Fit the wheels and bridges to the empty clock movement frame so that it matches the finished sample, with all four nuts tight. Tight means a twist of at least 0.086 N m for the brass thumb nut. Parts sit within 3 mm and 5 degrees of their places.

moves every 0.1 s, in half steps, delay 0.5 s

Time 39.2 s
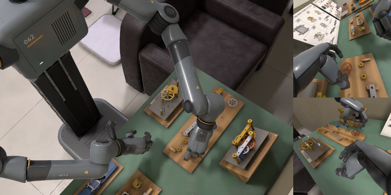C562 R476774354507574566595516472030t517523623i526570625m506570625r485571621e368708312 L527772336492600502530500595034t517488612i527419614m506456575r487460567e505700436

L499500498
L499502498
L500508500
L501514502
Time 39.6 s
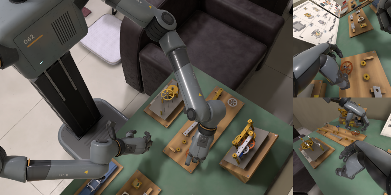C562 R476774354507574566595516472030t517523623i526570625m506570625r485571621e368708312 L527777335493600502530500595035t517488612i527419614m506456575r487460567e502701429

L501522502
L500524500
L500520500
L500512500
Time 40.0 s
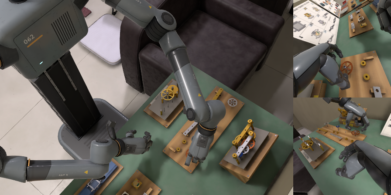C562 R476774354507574566595516472030t517523623i526570625m506570625r485571621e368708312 L527777334493600502530500595035t517488612i527419614m506456575r487460567e502701430

L500506500
hold
hold
Lt500497496i500502496
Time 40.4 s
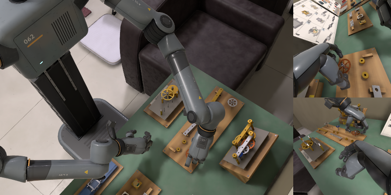C562 R476774354507574566595516472030t517523623i526570625m506570625r485571621e368708312 L528782335493600502530500595035t517488612i527419614m506456575r487460567e500702427

Lt500492496i499508495
Lt500488496i499512496
Lt500497500i500501500
Li500499500m500500498r500500498
Li500500499m500500497r500500497
Lt501495498i500505498r500500497
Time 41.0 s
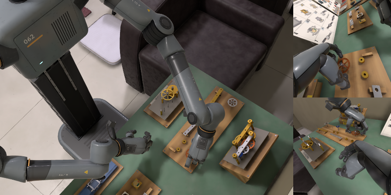C562 R476774354507574566595516472030t517523623i526570625m506570625r485571621e368708312 L528783335493600502530500595034t517488611i527420613m506456575r487460567e499702426

Lm500500497r500500497
Lm500500497r500500497
Lm500500497r500500497
Lm500500497r500500497
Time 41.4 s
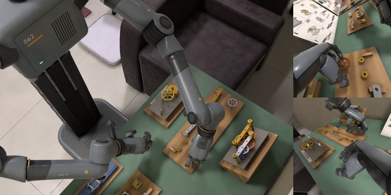C562 R476774354507574566595516472030t517523623i526570625m506570625r485571621e368708312 L528783335493600502530500595026t517483609i527425609m506456573r487460565e499702426

Lt500497500m500500497
L500498500m500500497r500499498
L500492500
L500486500
L497482499
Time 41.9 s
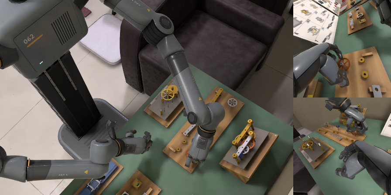C562 R476774354507574566595516472030t517523623i526570625m506570625r485571621e368708312 L528782335493600502530500595023t517481607i526427608m506456569r487460561e499702426

L498474501
L500466500t501496499i500504499r500499499e516486516
L502466499
L500472500
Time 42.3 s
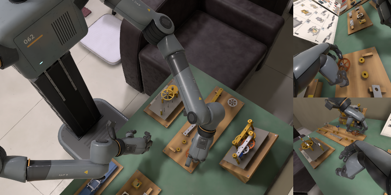C562 R476774354507574566595516472030t517523623i526570625m506570625r485571621e368708312 L528782335493600503530500595023t517481608i526427609m506456566r487459559e500702427

L500484500
hold
hold
hold
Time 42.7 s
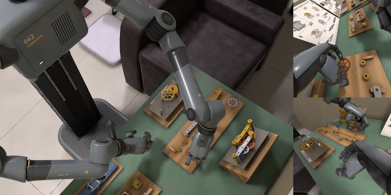C562 R476774354507574566595516472030t517523623i526570625m506570625r485571621e368708312 L528776335493600502530500595023t517481608i526427609m506456566r487458558e502701430

L496486505500504500500
L493474516500508500500
L487466542498516501500
L482462568499524503500
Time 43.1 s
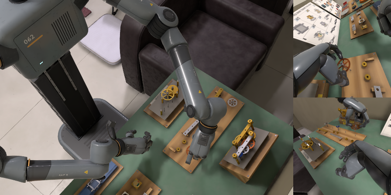C562 R476774354507574566595516472030t517523623i526570625m506570625r485571621e368708312 L528773335493600502530500595023t517481608i526427609m506456566r487458558e504699431

L478460585499532503500
L474460591499534503500
L473470592499536503500
L471478593501536502500e507478568
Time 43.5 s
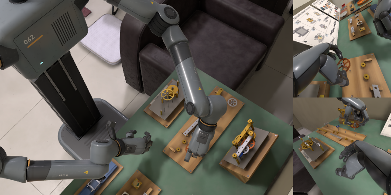C562 R476774354507574566595516472030t517523623i526570625m506570625r485571621e368708312 L527769337493600502534500594023t517481608i526427609m506456566r487458558e505699434

L470488596502536503500e503478565
L471498598502536503500e498482564
L472504599500534504500
L473504597500534504500
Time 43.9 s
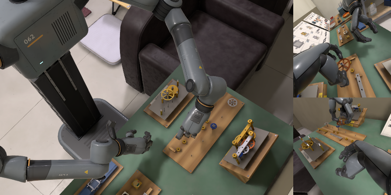C562 R476774354507574566595516472030t517523623i526570625m506570625r485571621e368708312 L522761355493600503554502584023t518481608i526427609m506456566r487458558e508696450

L476508581502530503500
L481514562502522503500t499496499
L489524537501512502500
L495528515
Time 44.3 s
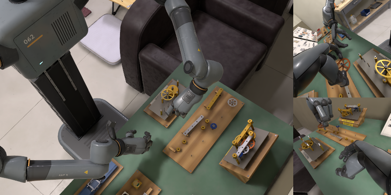C562 R476774354507574566595516472030t517523623i526570625m506570625r485571621e368708312 L515758375493600504574502567023t518481608i526427609m506456566r487458558e509692465

L499518503
hold
hold
hold
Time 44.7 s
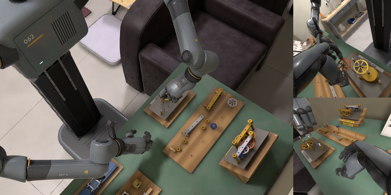C562 R476774354507574566595516472030t517523623i526570625m506570625r485571621e368708312 L511761391492600505585504552023t517481607i526427609m506456566r487458558e507690476

L500502500502502499500
L501506502
L500506500503500501500
L498506501
L498506501500500500500
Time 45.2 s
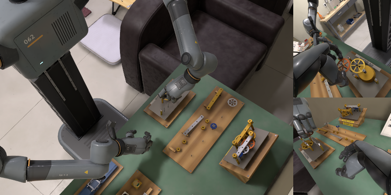C562 R476774354507574566595516472030t517523623i526570625m506570625r485571621e368708312 L511764392492600506586504551023t516480607i526427609m506456566r487458558e506691476

L500508500
hold
hold
hold
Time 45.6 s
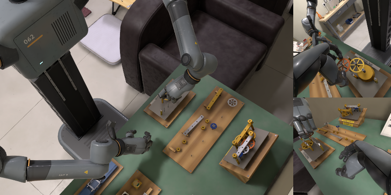C562 R476774354507574566595516472030t517523623i526570625m506570625r485571621e368708312 L511765392492599507586503551023t516480607i526427609m506456566r487458558e506691475

L498508501t502496500
L498516501
L500524500
L500528500
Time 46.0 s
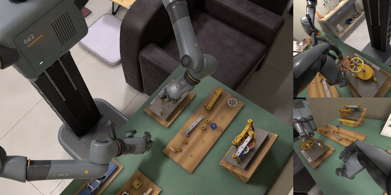C562 R476774354507574566595516472030t517523623i526570625m506570625r485571621e368708312 L511766392492599507586503550023t516480607i526427609m506456566r487458558e506692475

L498528501
L498526501
L498518501
L498512501t500497499i500503499
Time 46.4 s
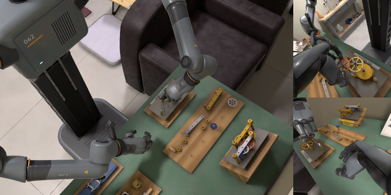C562 R476774354507574566595516472030t517523623i526570625m506570625r485571621e368708312 L511768392492599507586503551023t517481608i526427609m506456566r487458558e506693475

L500506500t500499500i500501500
Lt500501500i500499500
L500500500t500502500i500498500
Lt500503500i500497500
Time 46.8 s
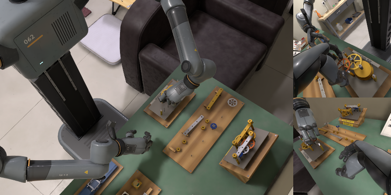C562 R476774354507574566595516472030t517523623i526570625m506570625r485571621e368708312 L511774392492599507586503551023t517481608i526427609m506456566r487458558e505696473

Lt500503500i500497500
Lt500504501i500496501m500500501r500501501
Lm500500505r500501505
Li500498501m500500506r500502506
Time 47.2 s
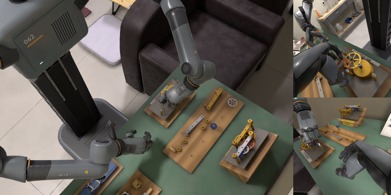C562 R476774354507574566595516472030t517523623i526570625m506570625r485571621e368708312 L511775392492599507586503551023t517481608i526427609m506456566r487458558e505696473

Lm500500506r500501506
Lm500500504r500501504
Lm500500503r500500503
hold
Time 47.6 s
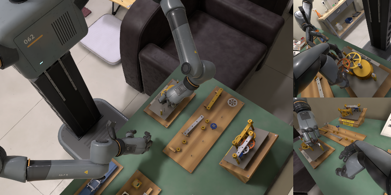C562 R476774354507574566595516472030t517523623i526570625m506570625r485571621e368708312 L511775392492599507586503551028t517484608i527423609m506456566r487458558e505697473

hold
L500486500
L500468500
L498450501e510472513
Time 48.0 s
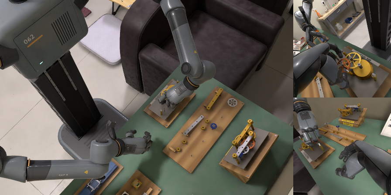C562 R476774354507574566595516472030t517523623i526570625m506570625r485571621e368708312 L511775392492599507586503551031t517486609i527421610m506456573r487460565e505697473

L500440500500498500500
L516442500500490500500t501497500i500503500
L534454499500480500500t501499499i500501499
L563476498500462500500t501496499i500504499r500500499
L586492496500446500500t500493499i499507498m500500497r500500497
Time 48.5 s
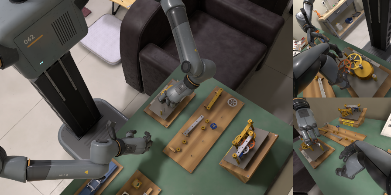C562 R476774354507574566595516472030t517523623i526570625m506570625r485571621e368708312 L511772392493599507586503551031t517486609i527421610m506456574r487460567e505695474

L600498497499438498500t500501500i500499500m500500501r500500501
L606500499501436497500i500497500m500500501r500500501
L606506499501434497500t500504500e503494498
L602514496501434497500
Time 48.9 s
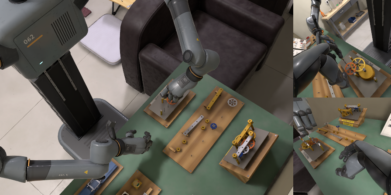C562 R476774354507574566595516472030t517523623i526570625m506570625r485571621e368708312 L514761392493600507582502557029t517485609i527423610m506456574r487460567e507689477

L602524496501434497500
L599532495500434496500
L595538496500436496500
L589540497501440497500
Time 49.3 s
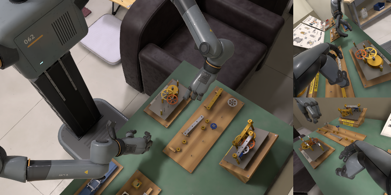C562 R476774354507574566595516472030t517523623i526570625m506570625r485571621e368708312 L535759391491600504550501586027t517483608i527424609m506456574r487460566e507688478

L574536496501450497500
L555532496501462497500
L531530498502476496500
L513528499
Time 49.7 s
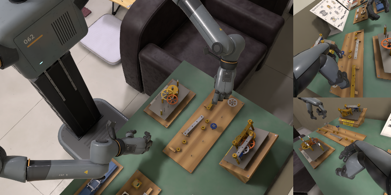C562 R476774354507574566595516472030t517523623i526570625m506570625r485571621e368708312 L557764391491600500503500600029t517485608i527423609m506456575r487460566e507689475

L502518499501498497500
hold
hold
hold
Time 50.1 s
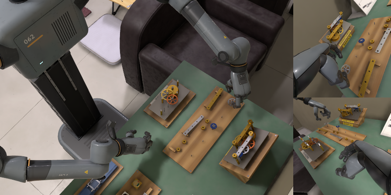C562 R476774354507574566595516472030t517523623i526570625m506570625r485571621e368708312 L573772390492600498467499594029t517485608i527423609m506456575r487460566e508693468

L500508500
L500516500
L500522500
L500524500500498500500
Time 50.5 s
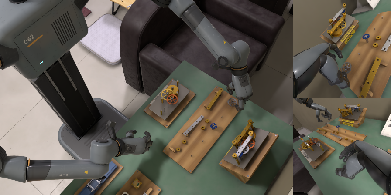C562 R476774354507574566595516472030t517523623i526570625m506570625r485571621e368708312 L575776390493600498462499593029t517485608i527423609m506456575r487460566e507695466

L500520500
L498514501
hold
hold
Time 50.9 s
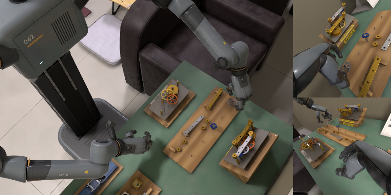C562 R476774354507574566595516472030t517523623i526570625m506570625r485571621e368708312 L575777390493600498462499593029t517485608i527423609m506456575r487460566e507696465

Lt500497500i500503500
Lt500492500i499508500
Lt500488500i499512500
Lt500493500i500503500
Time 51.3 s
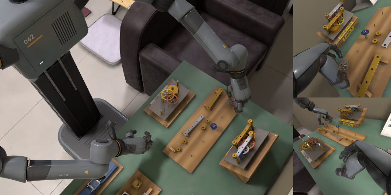C562 R476774354507574566595516472030t517523623i526570625m506570625r485571621e368708312 L575782390493600498462499592029t517485608i527423609m506456575r487460566e506698463

L500500500t500500499i500500499m500500499r500500499
Lt501500498i500501498m500500497r500500497
Lt501499499i500503499
Lt501497499m500500497r500500497
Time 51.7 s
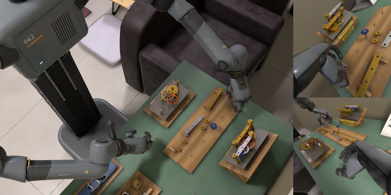C562 R476774354507574566595516472030t517523623i526570625m506570625r485571621e368708312 L575782390493600498462499592022t517480608i526428609m506456575r487460566e506698463

Li500503500m500500497r500500497
Lt500496500i500503500m500500497
Lm500500497r500500497
Li500503499m500500497
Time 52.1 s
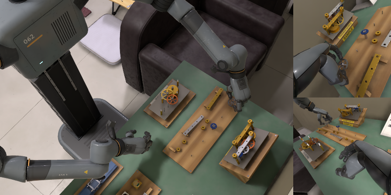C562 R476774354507574566595516472030t517523623i526570625m506570625r485571621e368708312 L575782390493600498462499592019t517479607i526429608m506456573r487460565e506698463

L500498500
L500492500i500503499m500500497r500499498e505490504
L500486500e503488510
L500480500t501496498i500504499r500499499e505490509
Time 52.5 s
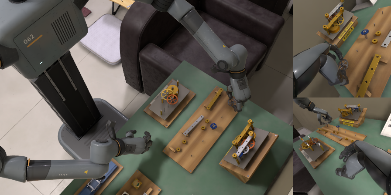C562 R476774354507574566595516472030t517523623i526570625m506570625r485571621e368708312 L575781390493600498462499592018t517478607i526431609m506456569r487460561e506698463

L499474498e504488511
L502466499
L500466500
L500472500
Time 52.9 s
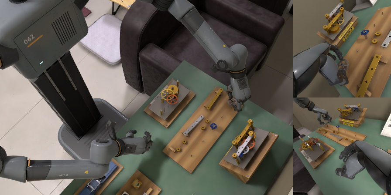C562 R476774354507574566595516472030t517523623i526570625m506570625r485571621e368708312 L575780390493600498462499592018t517477608i526431609m506456566r487459559e507697464

L500484500
hold
hold
hold
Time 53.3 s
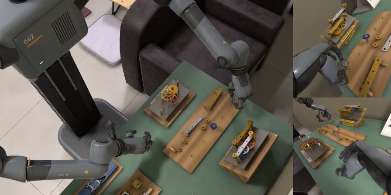C562 R476774354507574566595516472030t517523623i526570625m506570625r485571621e368708312 L575775390493600498462499592017t517477607i526431609m506456565r487459558e508694466

L493490500
L481478499
L456468500
L430466499
L414464499498502501500
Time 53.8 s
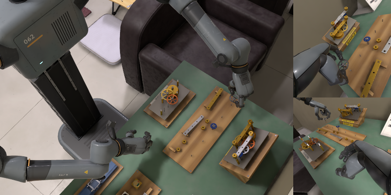C562 R476774354507574566595516472030t517523623i526570625m506570625r485571621e368708312 L575772390493600498462499592017t517477607i526431609m506456565r487458558e508692468

L408464498
L408470498
L409478495500500500500
L407486496
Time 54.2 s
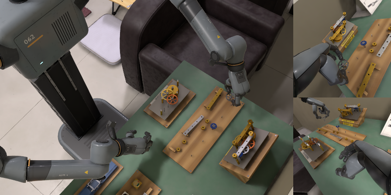C562 R476774354507574566595516472030t517523623i526570625m506570625r485571621e368708312 L568767390493600498462499592017t517477607i526431609m506456565r487458558e508690473

L404492498498500501500
L404498498
L404500498
L403502496
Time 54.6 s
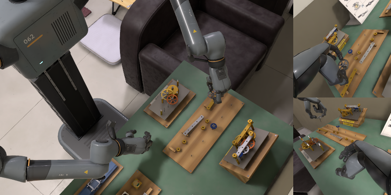C562 R476774354507574566595516472030t517523623i526570625m506570625r485571621e368708312 L549760389493600498462500593017t517477607i526431609m506456565r487458558e504683486

L407504496500502500500
L422510497
L439516499
L465522500
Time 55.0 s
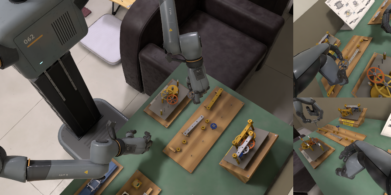C562 R476774354507574566595516472030t517523623i526570625m506570625r485571621e368708312 L528758389494600497462500593017t517477607i526431609m506456565r487458558e500682494

L488526500
L498518501
L500506500
hold
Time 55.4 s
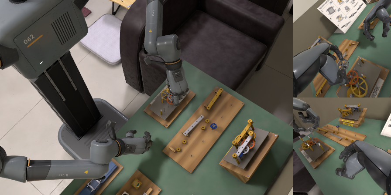C562 R476774354507574566595516472030t517523623i526570625m506570625r485571621e368708312 L510759388494600497463500593017t517477607i526431609m506456565r487458558e494687498

hold
L500502500499500503500
L500504500
L498504501
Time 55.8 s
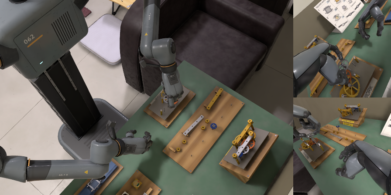C562 R476774354507574566595516472030t517523623i526570625m506570625r485571621e368708312 L507763388493600497463500593017t517477607i526431609m506456565r487458558e492692498

L497504499501500502500
L499506498
L500506500
hold
L500502500
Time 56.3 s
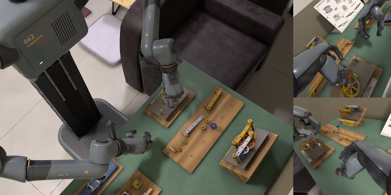C562 R476774354507574566595516472030t517523623i526570625m506570625r485571621e368708312 L507764388492600497463500593017t517477607i526431609m506456565r487458558e492692498

hold
Lt500497500r500499500
L500500500
L500508500
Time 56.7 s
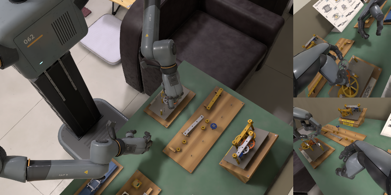C562 R476774354507574566595516472030t517523623i526570625m506570625r485571621e368708312 L506765388491600497463499593017t517477607i526431609m506456565r487458558e492692498

L500516500
L498522501
L498526501
L500528500
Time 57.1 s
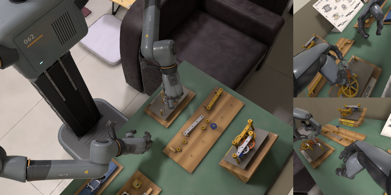C562 R476774354507574566595516472030t517523623i526570625m506570625r485571621e368708312 L506765388491600497463499593017t517477608i526431609m506456565r487458558e492693498

L500526500
L500518500
L500510500i500503499
L500504500t500499500i500501500
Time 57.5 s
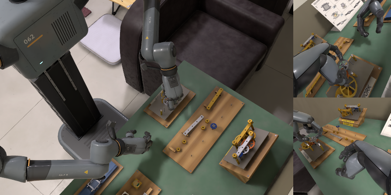C562 R476774354507574566595516472030t517523623i526570625m506570625r485571621e368708312 L506769388491600497463499593017t517477608i526431609m506456565r487458558e491694497

L500502500t500501500i500499500
Lt500502500i500498500
Lt500503500i500497500
Lt500503500i500497500
